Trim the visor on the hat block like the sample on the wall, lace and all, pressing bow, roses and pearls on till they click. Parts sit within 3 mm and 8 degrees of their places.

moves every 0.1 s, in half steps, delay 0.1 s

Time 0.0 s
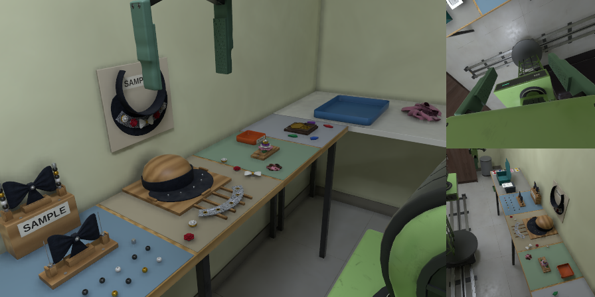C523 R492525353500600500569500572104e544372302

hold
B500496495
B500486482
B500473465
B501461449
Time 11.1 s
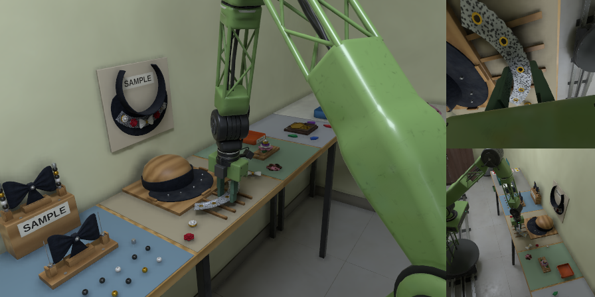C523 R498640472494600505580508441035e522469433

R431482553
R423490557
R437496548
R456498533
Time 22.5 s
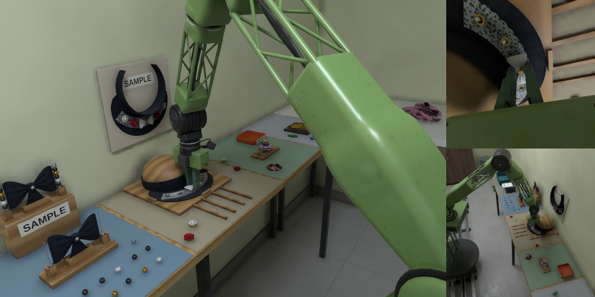C523 R473642491499600500580500440017e507482438

R501534502
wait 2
R500520500
R500506500
R500500500
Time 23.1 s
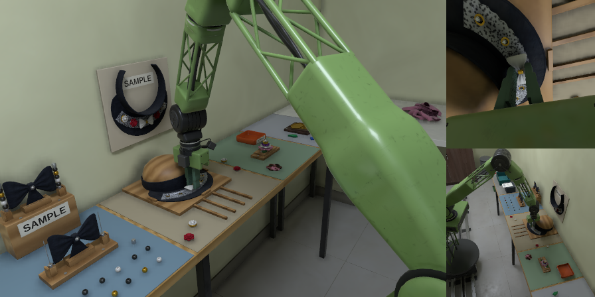C523 R473642491499600500580500440017e507482438

R501496502
R501494502
R500496500
hold
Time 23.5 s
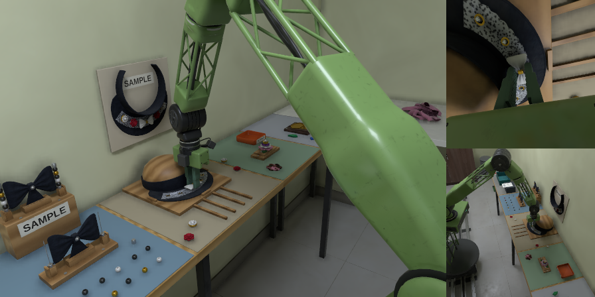C523 R473642491500600500580500441017e507482438

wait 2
R500502500
R500504500500500500510
R500504500500500500508
hold
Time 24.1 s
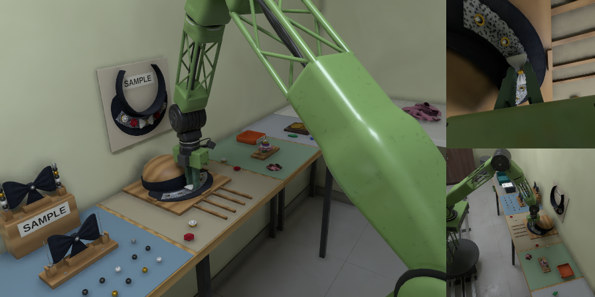C523 R473642491500600500580500440019e507482438

hold
hold
hold
R504474498
R508452489500502500512
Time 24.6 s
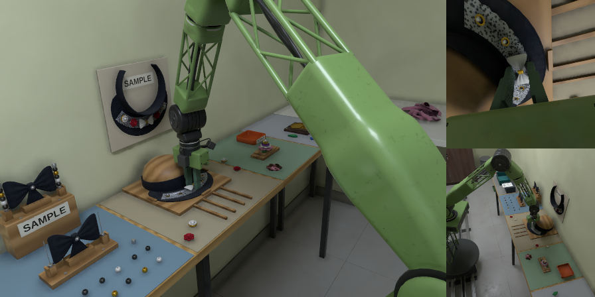C523 R473642491500600500580500441025e507482438

R510448461500510500500
R508468431500520500500
R501484410500530500500
R498494398500534500500
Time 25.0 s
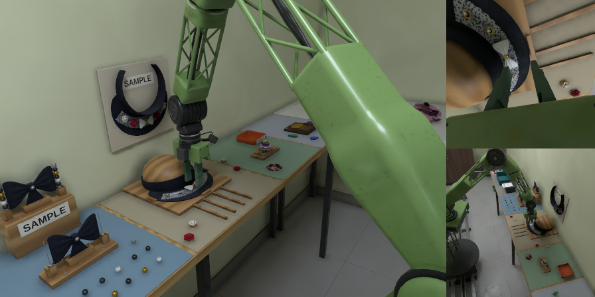C523 R474633481500600501574501432037e510473430

R493504394500536500500
R494504391498536501500
R492502392497536499500
R493504394499536498500
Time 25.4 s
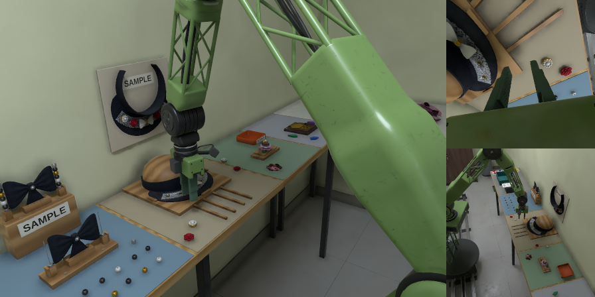C523 R473633458500600500553501415037e506467419

R493502394500536500500
R493502398498534501500
R494502418498528501500
R496502444500520500500
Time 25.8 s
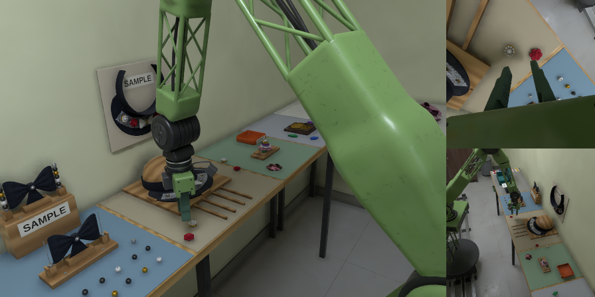C523 R471634436500600500530500405037e501462408

R499500467499512498500
R498500483
R499500494498502501500
hold
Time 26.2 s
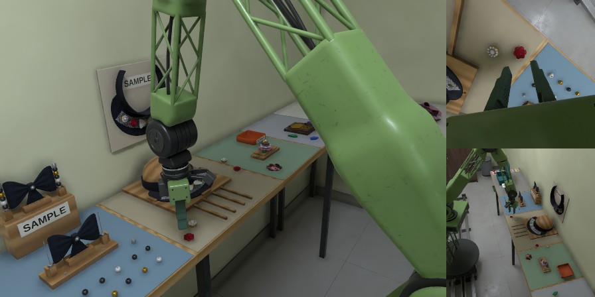C523 R471634429500600500522500403037e498461403

R500502500
hold
hold
hold
R510518502500502500500
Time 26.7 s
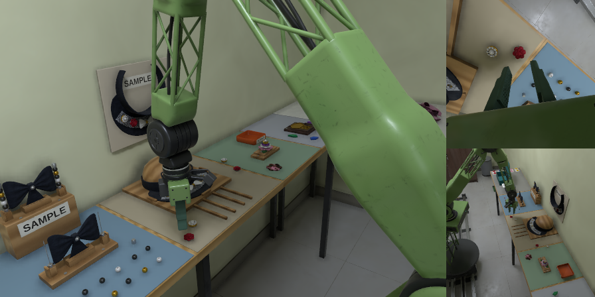C523 R471634429500600500522500402037e498461403

R517538503500504500500
R517548503500504500500
R513546503
R505536502
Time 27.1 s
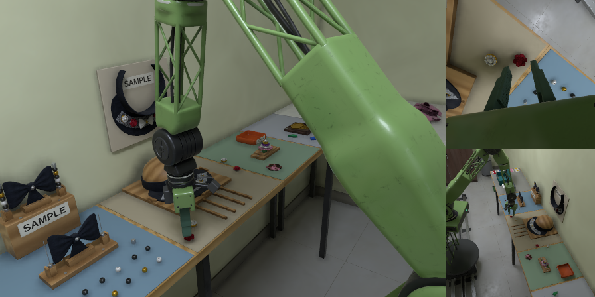C523 R474640430500600500520500402037e496465408

R500526500
R499512498
R500504500
hold
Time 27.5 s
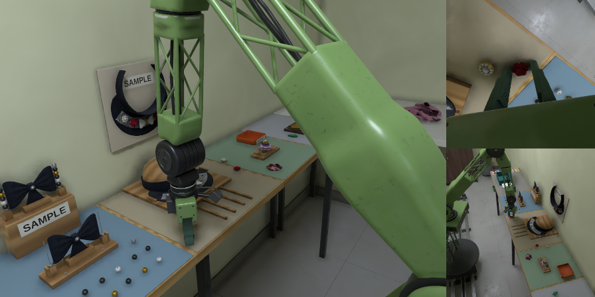C523 R474646430500600500520500402037e493470412

R500500500500502500463
hold
hold
hold
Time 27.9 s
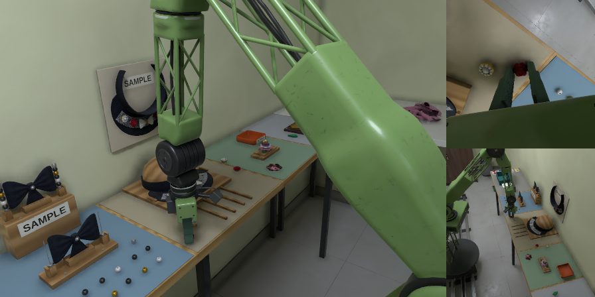C523 R474646430500600500519500402026e493470412

hold
hold
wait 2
R500472500
R500446504500498500500
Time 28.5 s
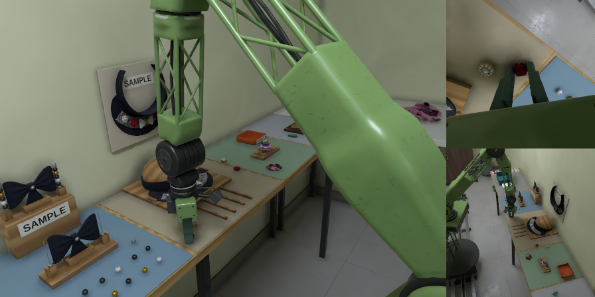C523 R474646430500600500519500402025e493470412

R496436527500494500500
R487448558499490498500
R483466581499488498500
R481480590500486500500
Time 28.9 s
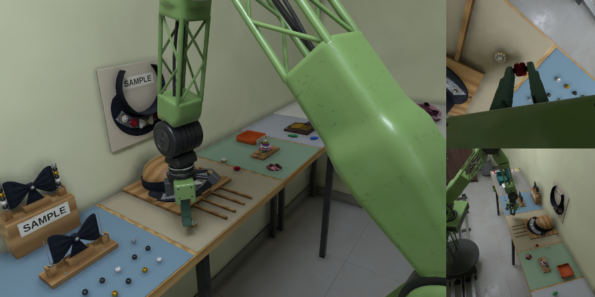C523 R473635436500600500523500403025e500462408

R481490595501484502500
R482490597503484501500
R481490595502484499500
R479490596500484500500
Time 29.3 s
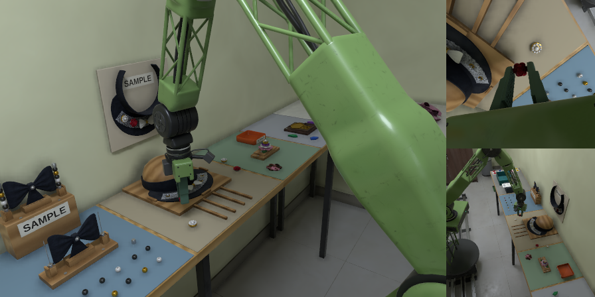C523 R469631456500600500534500406025e504465415

R481488595500484500500
R483492590501486502500
R486504565503490501500
R492512538503494501500
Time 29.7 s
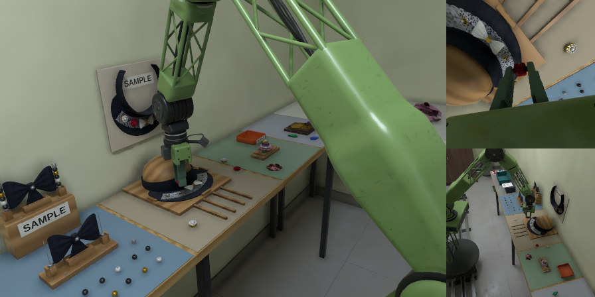C523 R465629476500600499544499410025e505470424

R496512518500496500500
R498506510500498500500
R499502503
hold
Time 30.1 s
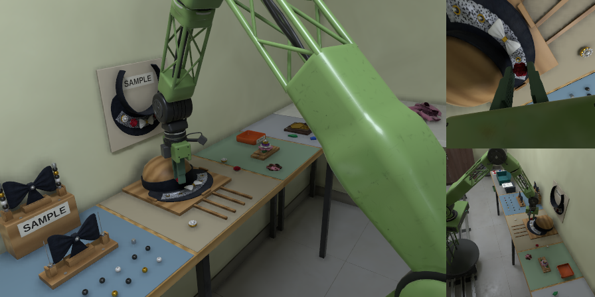C523 R464631481500600500548500412025e504474427

R500502500
hold
hold
hold
R495520503
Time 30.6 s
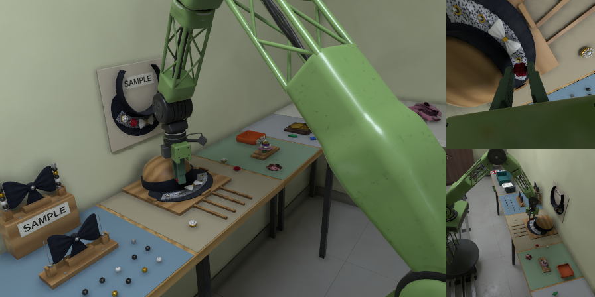C523 R464631481500600500547500412025e504474427

R492538506
R495544507
R497532504
R498522501
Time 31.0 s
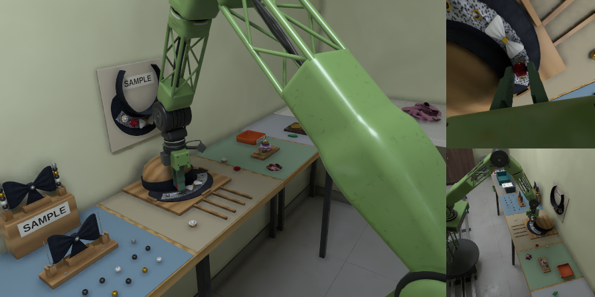C523 R463638482500600500547500412025e501478430

R498518501
R500514500
R500514500
R500518500
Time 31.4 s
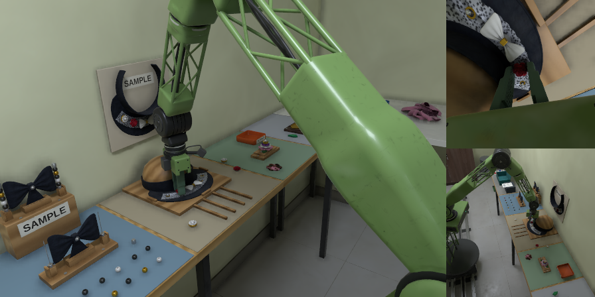C523 R463642483500600500547500412025e500481432

R500522500
R500528500
R500532500
R500534500
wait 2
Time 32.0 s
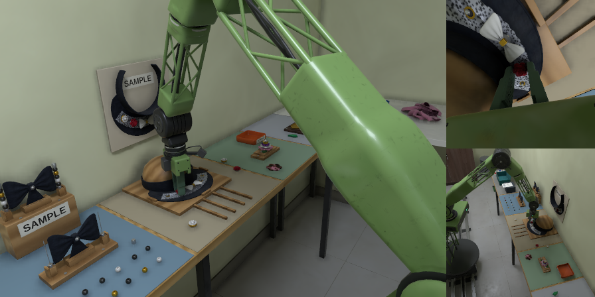C523 R463642483500600500547500412025e500481433

R500520500
R500506500
R500500500
R500496500
R500494500
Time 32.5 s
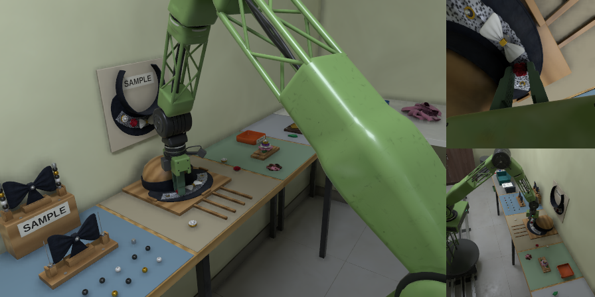C523 R463642483500600500547500412025e500481432

hold
hold
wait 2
R500502500
R500504500500500500510
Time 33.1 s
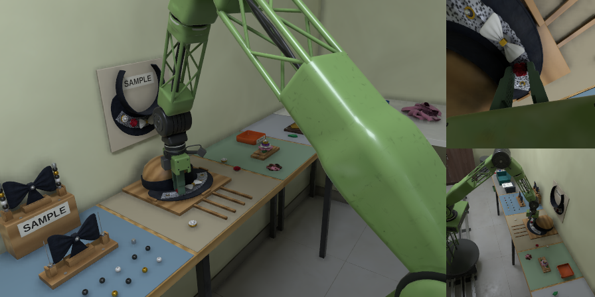C523 R463641483500600500547500412025e500481432

R500504500500500500504
hold
hold
hold
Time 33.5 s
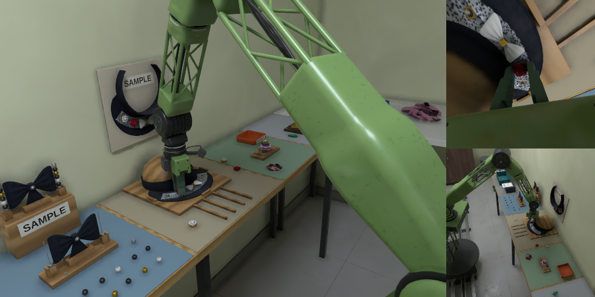C523 R463642483500600500547500412025e500481433

hold
hold
hold
R504474496
R512448492500498500508
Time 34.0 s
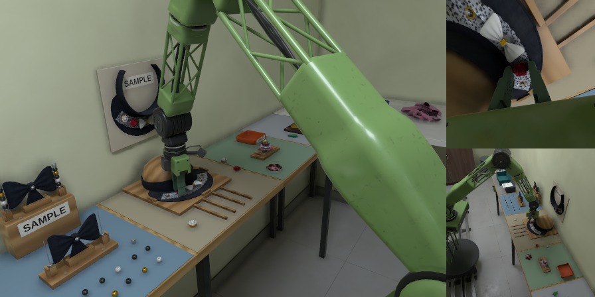C523 R463642483500600500547500412029e500481433

R540444500500492500500
R569466517500486500500
R583486543500480500500
R583496566500478500500
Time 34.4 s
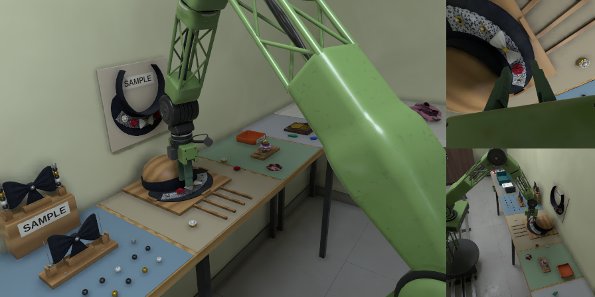C523 R471632483500600500552500415037e508473429

R576504583499476498500
R572504589500476500500
R568506589500476500500
R568508591500478500500
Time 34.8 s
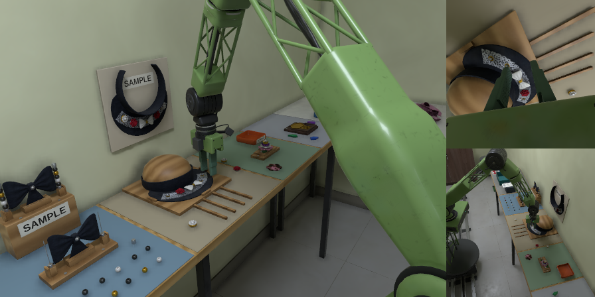C523 R487632499500600500566500425037e519475439

R567506592502478499500
R566504586502478499500
R552504568500482500500
R535502547500488500500
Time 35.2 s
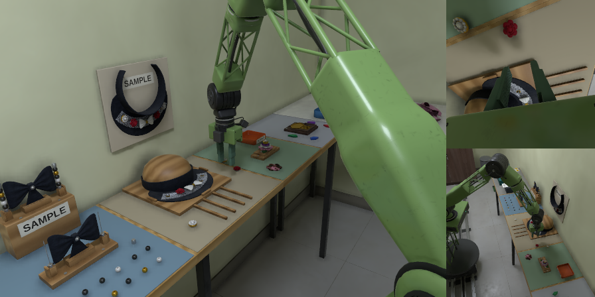C523 R502633518500600500578500437037e529481449

R521502528502492499500
R512502514
R505502506
R501500502500500500500
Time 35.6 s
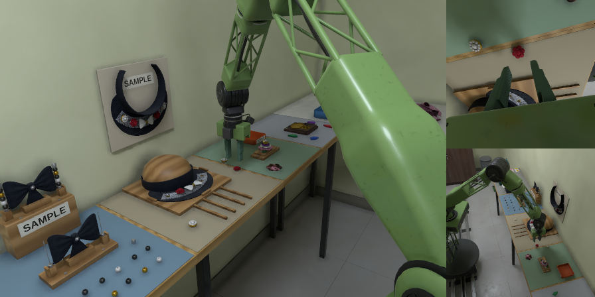C523 R507634525500600500582500443037e533484453

R500500500
hold
hold
R505520509
R508540516
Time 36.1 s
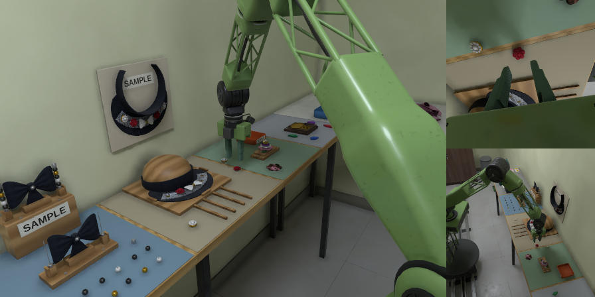C523 R507634526500600500582500443037e533484453

R508550516
R506544508
R503536505
R501528502
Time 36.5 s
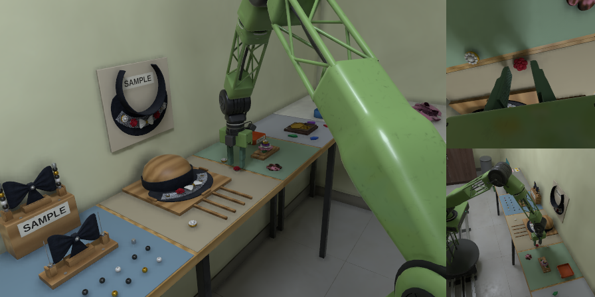C523 R509643528500600500582500443037e533490459

hold
R500504500
hold
R500500500500500500463
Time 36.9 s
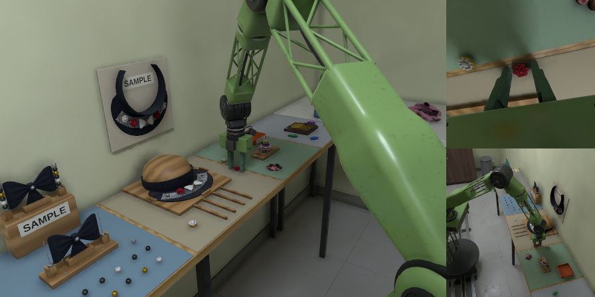C523 R509646529500600500582500443037e533493460

hold
hold
hold
hold
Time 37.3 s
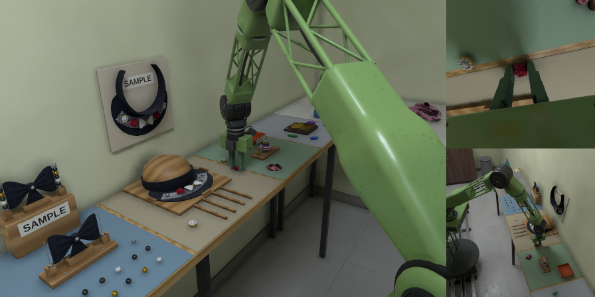C523 R509646529500600500582500443026e533493460

hold
hold
hold
R500474500
R496448497
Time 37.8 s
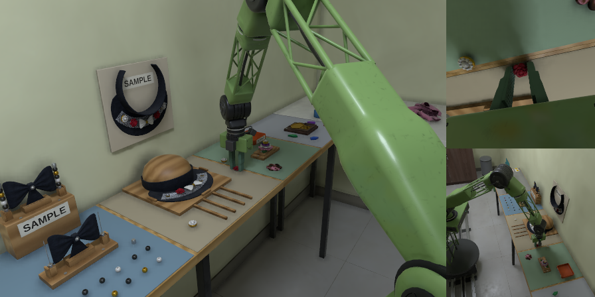C523 R509646529500600500582500443025e533493460

R482434482500492500500
R461444468500484500500
R443462450500478500500
R434478441500474500500
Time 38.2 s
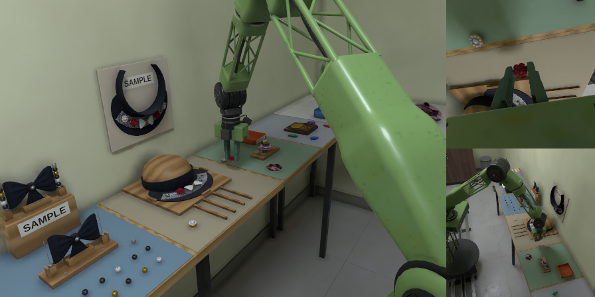C523 R504633524500600501586500449025e532485453

R431486439500472500500
R430486437498472501500
R428484438498474501500
R434490441499476498500
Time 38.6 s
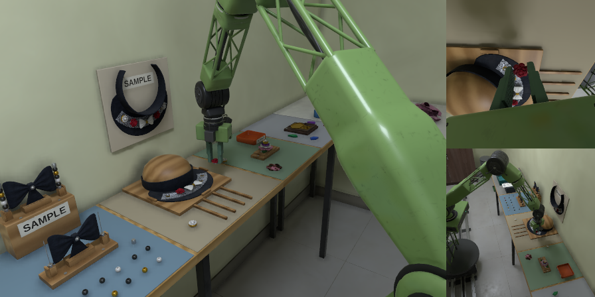C523 R489630511500600500595500468025e523479444

R454500458500482500500
R473510478500488500500
R488512490
R493508495498498501500
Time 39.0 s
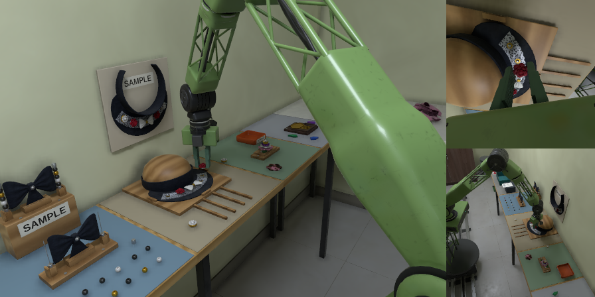C523 R480630503500600500598500479025e516477439

hold
R500502500
hold
hold
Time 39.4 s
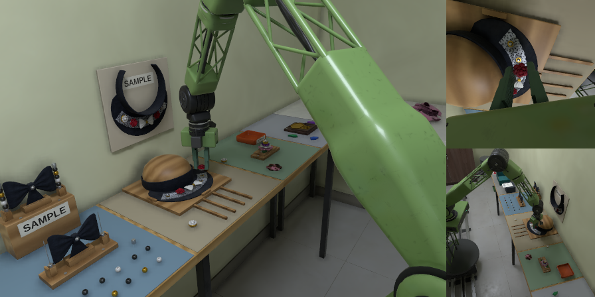C523 R479631503500600500598500480025e515478439

hold
R496520500
R491538500
R491544500
R496534500
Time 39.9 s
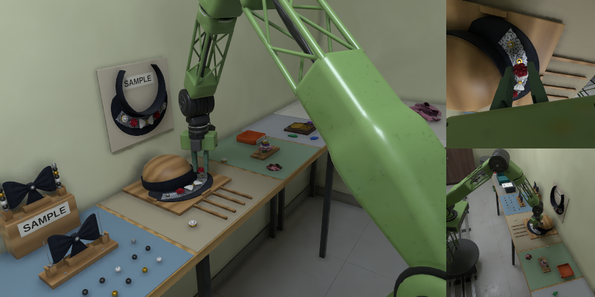C523 R478635503500600500598500480025e514481441

R500522500
R500518500
R500514500
R500514500
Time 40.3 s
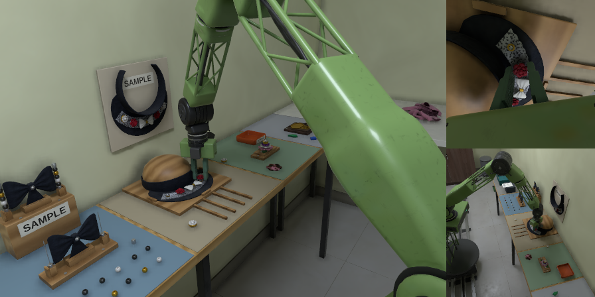C523 R478641503500600500598500480025e512484444

R500516500
R500524500
R500528500
R500534500
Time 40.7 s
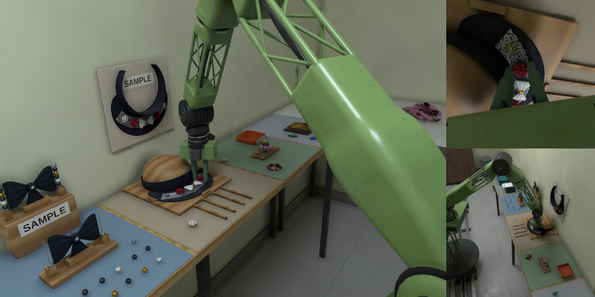C523 R478642503500600500598500480025e512485444

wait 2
R500520500
R500506500
R500500500
R500496500
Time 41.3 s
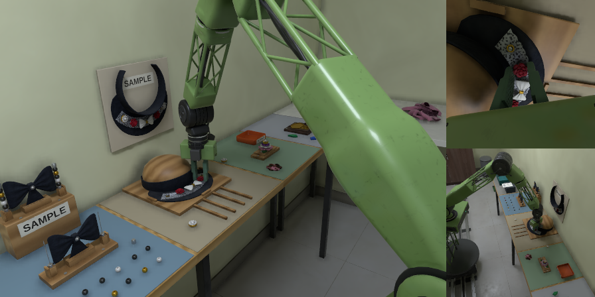C523 R478642503500600500598500480025e512485444

hold
R500496500
hold
hold
hold
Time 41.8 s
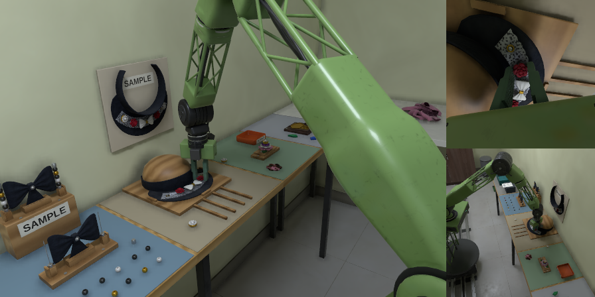C523 R478641503500600500598500480025e512485444

hold
R500502500
R500504500500500500510
R500504500500500500504
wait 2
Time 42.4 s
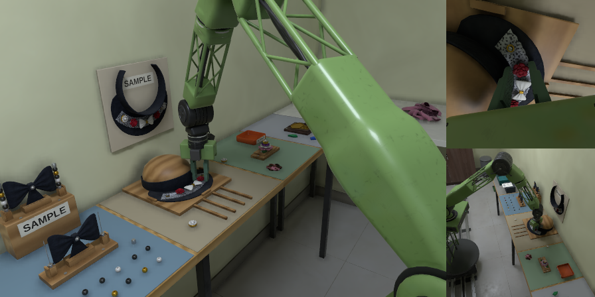C523 R478642503500600500598500480032e512485444

hold
hold
R504476500
R510454502500500500505
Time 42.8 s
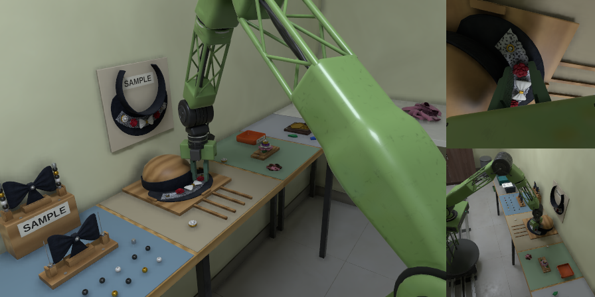C523 R478642503500600500598500480029e512485444

R522450520
R532466546500502500500
R538484570500504500500
R537494587500504500500
